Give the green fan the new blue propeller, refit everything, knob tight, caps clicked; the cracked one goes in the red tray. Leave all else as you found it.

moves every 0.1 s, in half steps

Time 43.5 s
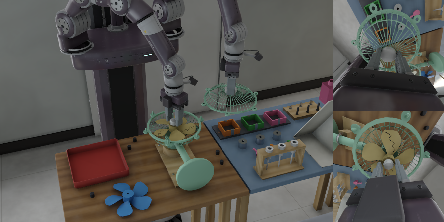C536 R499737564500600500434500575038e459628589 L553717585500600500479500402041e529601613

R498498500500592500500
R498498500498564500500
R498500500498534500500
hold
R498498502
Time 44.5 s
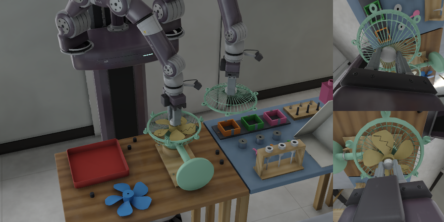C536 R499737564500600500450500587027e458629590 L553717585500600500479500402041e529601613

R494498502500398500500
R494498502502386500500
R494498500502382500500
R494498500500382500500
R494498500500382500500
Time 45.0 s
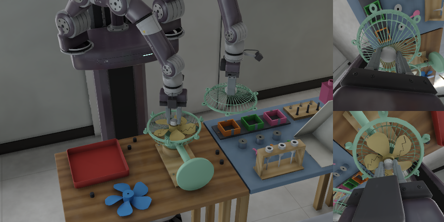C536 R498737564500600500400500500027e458629589 L553718586500600500479500402041e529601613

R496498498500382500500
R496498498500384500500
R496498498500382500500
R496498498500380500500
R498498498500380500500
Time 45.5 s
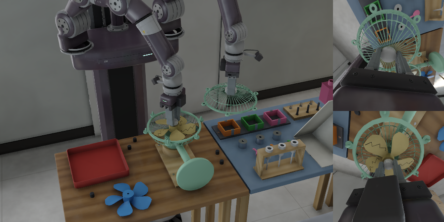C536 R498737564500600500452500412027e458629589 L553718585500600500479500402041e529601613

R498498498500382500500
R498498498500382498500
R500496498500382498500
R500496498500380500500
R500496498500382500500
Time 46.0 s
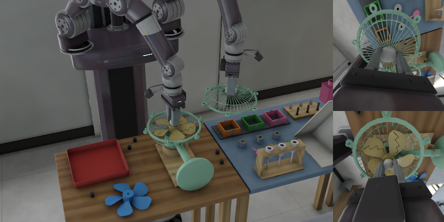C536 R498737563500600500555500416027e458628589 L553718585500600500479500402041e529601613

R500496500500382500500
R500496500500382500500
R500496502502382500500
R500496502502380500500
R500496502500382500500
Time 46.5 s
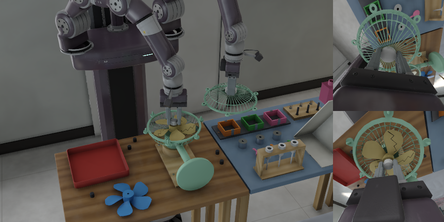C536 R498737563500600500600500509027e458628589 L553718585500600500479500402041e529601613

R500496502500386500500
R500496502500408500500
R498496502500436500500
R498496502500466500500
hold
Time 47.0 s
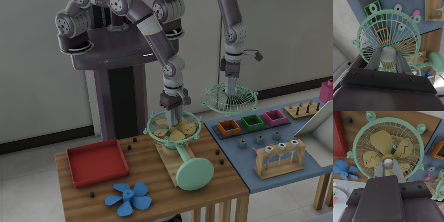C536 R499737563500600500576500564027e458628589 L553718585500600500479500402041e529601613

hold
hold
R498496502500518500511
R496496502500540500500
R496498502500574500500
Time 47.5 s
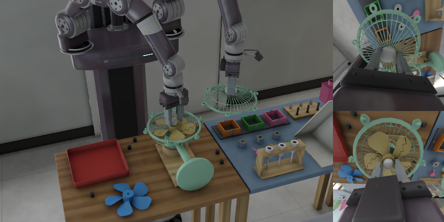C536 R499737563500600500588500548038e458628589 L553718586500600500479500402041e529601613

R496500500500602500500e496508502 Le500502498
R496500500500616500500
R496498500500616500500
R496498502500616500500
R496500502500618500500
